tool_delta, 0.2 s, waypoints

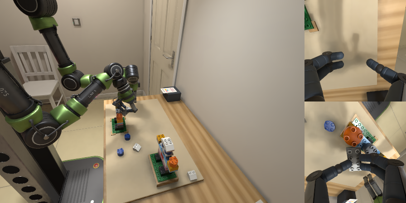R -123 467 611, -10 97 22, -87 -19 46, 15, tips 0 -16 129, 12 16 131, -12 16 130. L -103 527 819, 0 100 0, -3 0 100, 48, tips 0 33 129, 12 -32 130, -12 -32 131. Base. Camera 601, 3 55 84, 100 -5 0

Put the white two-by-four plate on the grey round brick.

R503534492506520438496t500502499i500498499m500499499 L500500500500500500501t500499499i500500500m500500500 B500500500
